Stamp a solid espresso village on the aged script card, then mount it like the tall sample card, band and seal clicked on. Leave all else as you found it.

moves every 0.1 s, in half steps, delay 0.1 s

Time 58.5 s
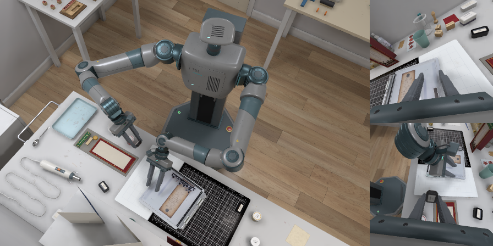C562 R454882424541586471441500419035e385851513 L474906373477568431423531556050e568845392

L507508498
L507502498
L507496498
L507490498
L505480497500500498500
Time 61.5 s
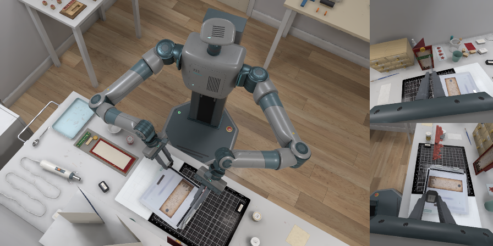C562 R497881395541587471441501419035e410856464 L524852337456572446419495559010e635823391

R624494418 L580520446529500542500
R624494418496500499500 L574522451527500540500
R624494418 L552516464520498528500
R624494418 L530506481510498517500
R622492417
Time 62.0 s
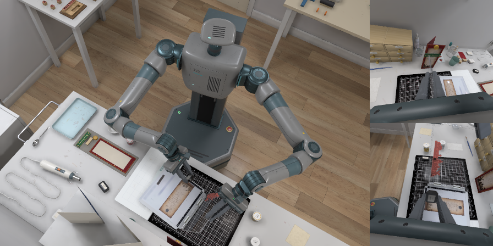C562 R522880377541587471442500419035e432854445 L540857326437567460425462555010e651833398

R614492424
R584494445 L499498504500500500500
hold
L497498503
R502496499
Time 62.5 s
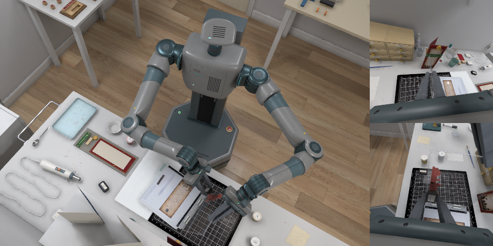C562 R542880364541587471442500419035e452850434 L541857325435566461426459554010e652834398

hold
hold
hold
R497498503
R497498505
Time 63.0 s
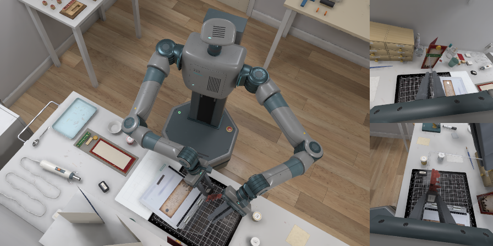C562 R543880363541586470441500419035e452850434 L541857325435566461426459554010e652834398

R496498507
hold
hold
hold
R513504491
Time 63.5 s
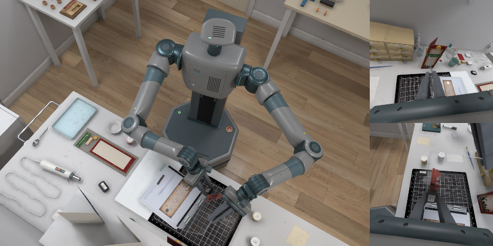C562 R542880364541586470441500419035e452850434 L541857325435566461426459554010e652834398

R523512481
R530514479
R525512484
R515506491
L497496505
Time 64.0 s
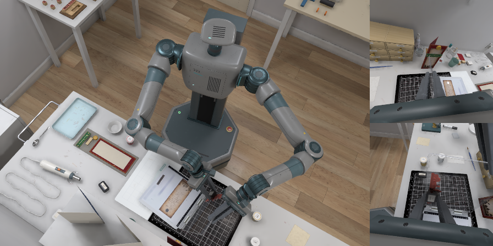C562 R546882360541586470441500419035e456850432 L541857325435566461426459554010e652834398

R497496505
R490494506
R479494493
R473494477
R478498472
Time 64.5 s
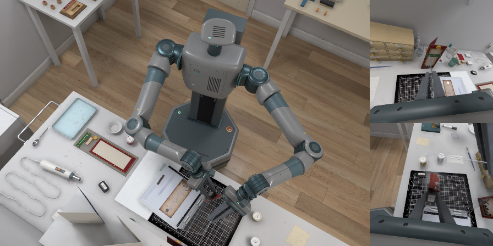C562 R545882360541586470442500419035e456850433 L541857325435566461426459554010e652834398

R493502478
R503502488
R503500497
R497496503
R489498510
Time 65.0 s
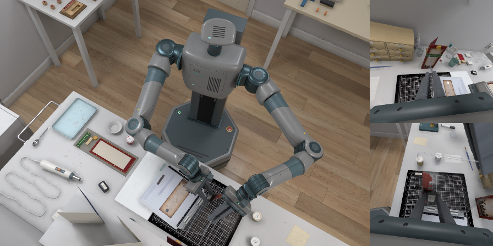C562 R544882356541586470441500419035e457849432 L541857325436566461426459554010e652834398

R479526517
R471556524
R479560517
R492542506
hold
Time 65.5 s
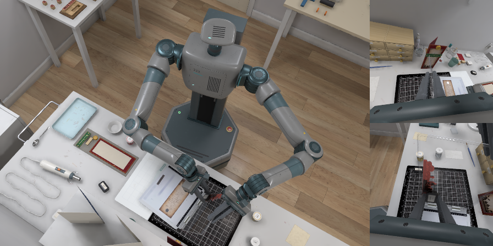C562 R540889358541586470441500419035e453854435 L541857325436566461426459554010e652834398

hold
R497496505
R493494511
R502494525
R515494537
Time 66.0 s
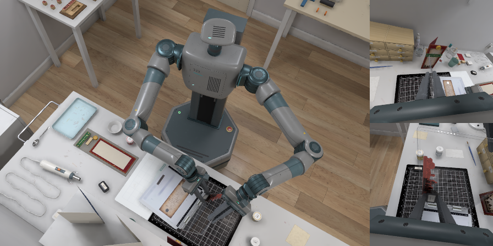C562 R540891359541586470441500419035e453855435 L541857325435566461426459554010e652834398

R523498531
R523502516
hold
hold
hold
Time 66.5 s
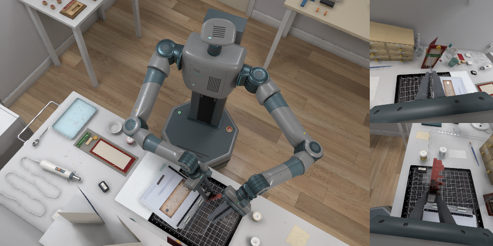C562 R544891362541586470441500419035e453856435 L541857325436566461426459554010e652834398

R492494508
R477488519 L495496505499500498500
R442486541 L475488518491500487500
R412484562 L450480535482500475500e456464477
R387486579e393518558 L430472550474500465500e436448469
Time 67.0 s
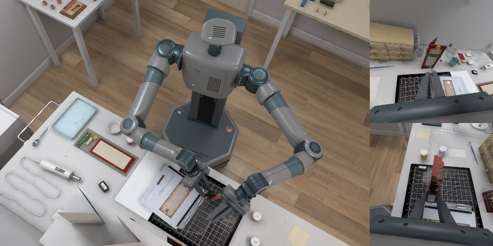C562 R539890365541586470441499419035e450856436 L540857326437567460425462554010e651833398

R377488587 L420470556469500459503
R377490589 L422476557470500457500
R377490587 L424480555470500457508
R379488587 L429486554470500457500
R377490589 L426492556470500457515
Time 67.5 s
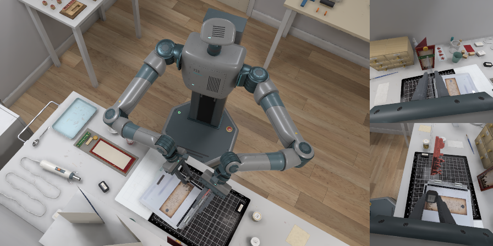C562 R516887382541586469441499419035e427859450 L525852336457572446419496559021e637823392

R377488589 L421502561470500457500
R377488589 L411512566469500459511
R377488589502500500500 L401526572475500467500e351474485
R377490589 L396542577481500477500
R377490587 L396558579
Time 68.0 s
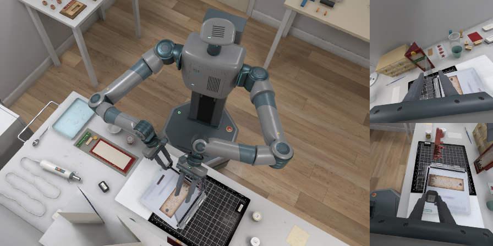C562 R491885399541586469441499419035e407858470 L508855349476569432423529557047e611815387

R379490587 L400574576
R379488587501500502500 L408588572502500500500
R381488586 L415600567503500505503
R381490586 L423610561e411568509
R389488581 L433618553
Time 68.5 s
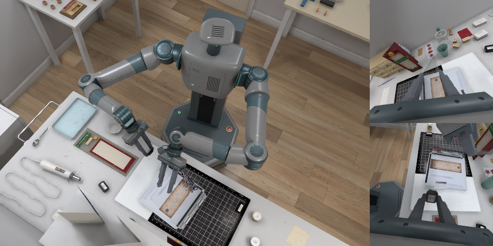C562 R467884416541586470441499419035e391855495 L488871363478568430423532556051e587821387

R418490562 L443624546
R454494536 L453626540
L466620529
L476610521
R502498500502500500500 L486590515
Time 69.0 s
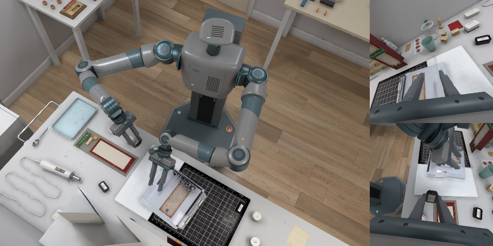C562 R454883425540586470441499419035e385851514 L477895371477568430423531556051e573836389

L491570512
L496544509
L499526504
L500514502
L500506502
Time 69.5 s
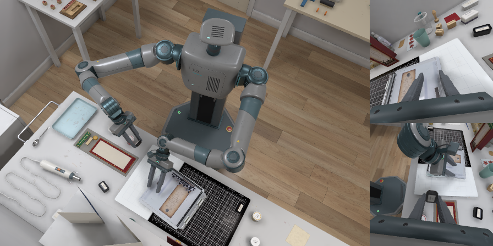C562 R454883425540587471441500419035e385851513 L475907373477568431423531556051e569846391

L500502502
hold
L499498504
hold
L499498504
hold
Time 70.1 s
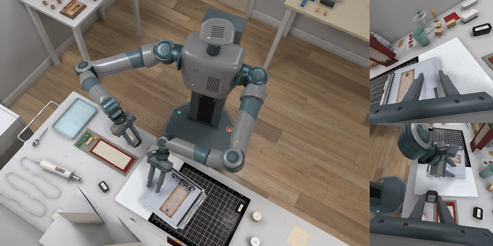C562 R454883425540587471441500419035e385851513 L475908373477568431423531556050e569847392

L499498504
L499494504
L497480505e494484500
L502466507502500500500
L539466510512500503500
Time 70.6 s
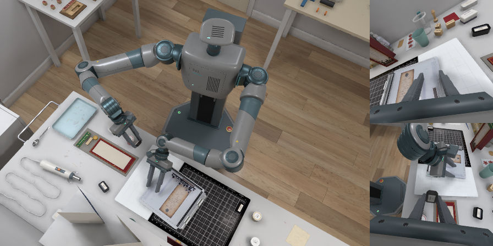C562 R454883425540587471441500419035e385851513 L474908373477568431423531556050e568846392

L584476511523498506494
L621486510532496510500
L638488510536496511495e660494472
L643490513536496511500e668490480
L641490513537496509494
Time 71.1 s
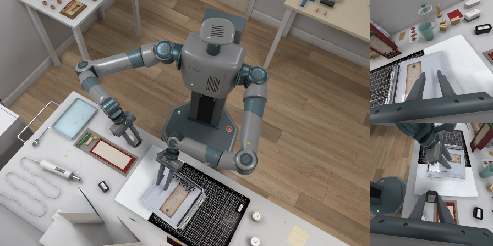C562 R454883425540587471441500419035e385851513 L489903375475577441421520558039e586843387

R501498502 L629498514535496509500
L613510512531496508496
L578528509521498505500
L546542505
L518544502
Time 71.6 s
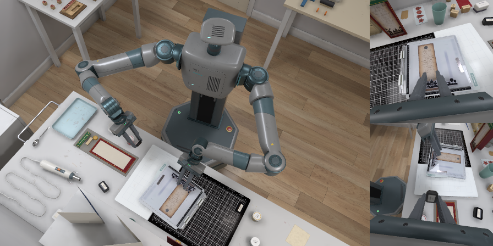C562 R454883425540587471441500419035e385851514 L512904377471586458419502559029e615843387

L508542502
L502536500
L501532502
L503534503
hold
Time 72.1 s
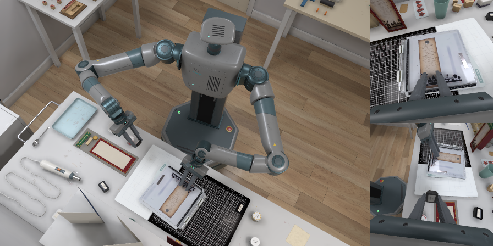C562 R454882425540587471441500419035e385851514 L515909377470586459419500559029e618847388

L503536503
hold
hold
hold
hold
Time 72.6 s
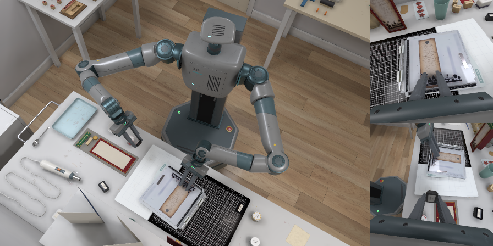C562 R454883425540587471441500419035e385851513 L515909377470585458419500559029e618848388

R501498496
R501500494
hold
hold
R502498499
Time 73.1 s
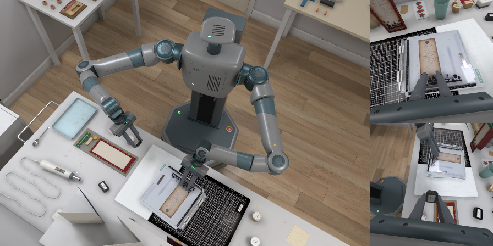C562 R454883425540587471441500419035e385851513 L515909377470585458419500559029e618848388

hold
hold
L502510500e499494498
R504498493499500498500 L500484500506500500500e503480497
R526494461491498487500 L494458492516500517500e534478502
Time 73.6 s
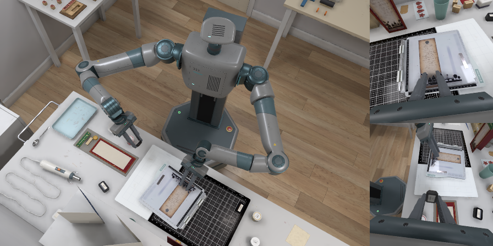C562 R454883425540587471441500419035e385851513 L515909377470586458419500559029e618848388

R552488424480498474500 L485432484525498539508
R573482397472498464500 L481412477533498556500
R583478383467500461500 L480408474537498565509
R583478376465500458500 L477408469539498567500
R583478376464502456500e543572445 L475406467540498570508
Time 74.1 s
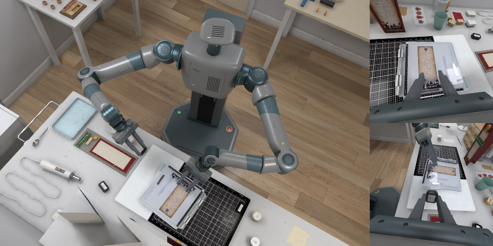C562 R463881411554575462442500418035e388858507 L512898374451582472422472556046e630846391

R581478376464502456500 L477404467540498570500
R579478375466502456500 L480402466538498569508
R578478377466500456500 L480402466539498567500
R577476381467500459500 L480402466539496567507
R574476395471502466500 L477412469536496563500
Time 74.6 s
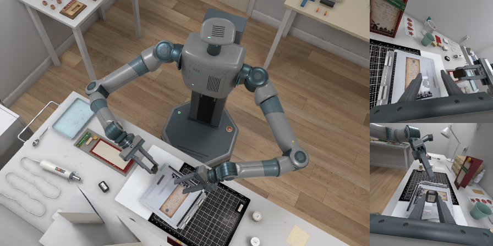C562 R479877386572546448442498418035e398873495 L507880368418557491445427541062e643852397

R569476414479502476500 L470428478531496555506
R564474436487502486500 L461456492521498538500
R557474453 L453482507
R540480471 L449502516504500509500e462516488
L449512522
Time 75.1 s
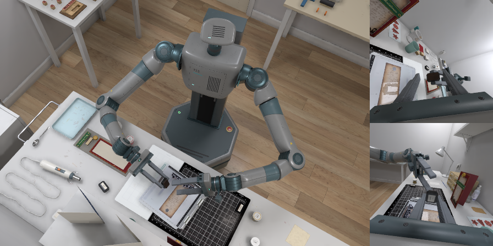C562 R492872369578527443442497419035e410882482 L501867363404528498473407523075e642863399

L463512517
L478506513500500500469
hold
hold
L499496504
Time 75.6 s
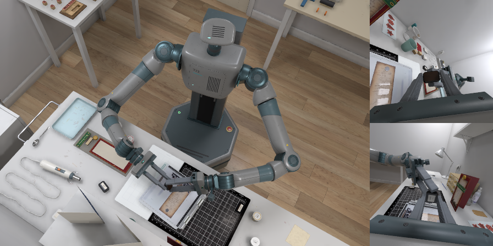C562 R495871367578526443442496419035e411882479 L494869366404527498474406522053e638863397

hold
hold
R501502502500500500521
hold
hold
hold
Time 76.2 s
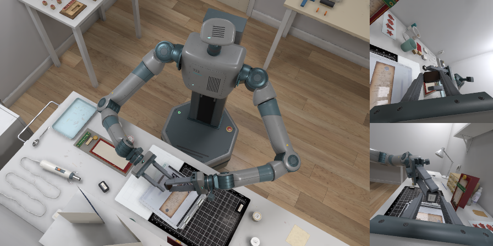C562 R495871367578526443442496419056e412882479 L494869366404526498474406522053e637863397

R489494510 L509496496
R469486525 L527490484
R446484542504506501500 L548498475492502492500
R434486556510518501500 L566518473479506478500
R431494563520532503500 L579540474466510465500
R430502567528546503500 L584556476457514456500
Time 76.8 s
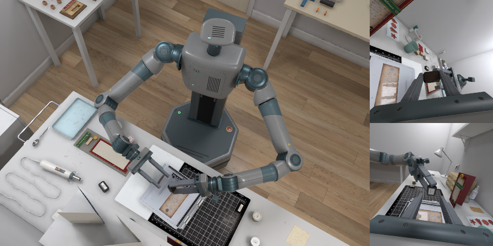C562 R489870372576527441439498421056e407881485 L499869363405530498471408526053e641862398

R431508569532554504495 L588566477454514451500
R431510571534560504500 L588570477455514449500
R430510573534562504497 L591570475455514449500
R428510575536564505500 L591568473453514449500
R425510576536566503497 L593568474453514449500
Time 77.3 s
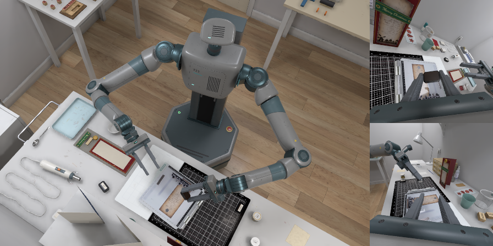C562 R475871385551543426415509447048e395873500 L516882358418556493449433554053e648854399

R425512578536566503500 L591566473453514449500
R426512580536566503497 L592566472453514449500
R426512580536564505500 L592564472453514449500e521478507
R425512584538564505497 L587564474456514454500e515482506
R427512587538564505500 L576564478463512460500
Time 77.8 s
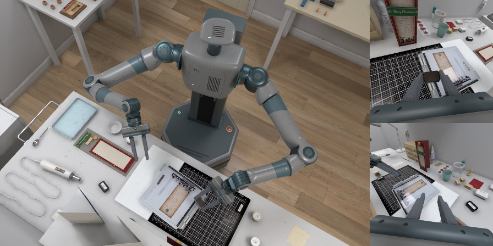C562 R461874400516563424401515492042e393868503 L534896352440577478440474575053e653848400

R428512589538564505497e498454458 L553568485472508470500
R430512590538564505500e494434459 L533568492
R430512592540564506494e488416466 L515562498
R429512594540564506500e486408474 L506546501
R441508580534554504500e493422478 L501528502
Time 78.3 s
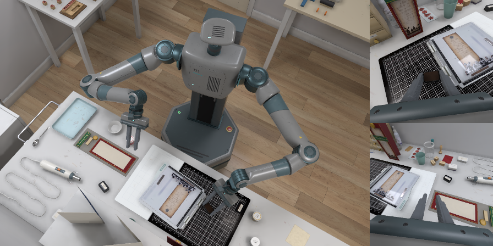C562 R446876417484579441407509537030e391858497 L544909349453582467441500581053e655849402

R462504554524536504500e493450486
L500504502500500500513
hold
hold
hold
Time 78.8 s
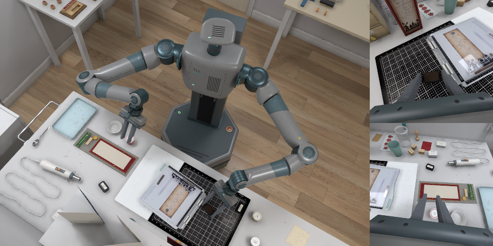C562 R439877427470586459419500559030e390848495 L545913349454582467441500581066e655851402

hold
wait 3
R501500504
hold
hold
hold
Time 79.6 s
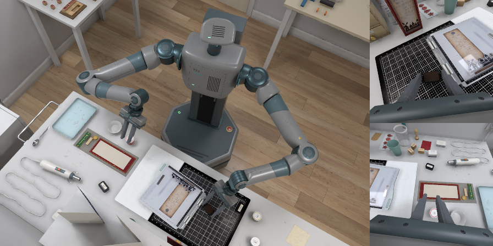C562 R439878428470587460419499559030e390848494 L545913349454582467441500581065e655851402

hold
L500478502
L498456501
L489422503498500500500
L475406510496498499500
L443424521492494498500
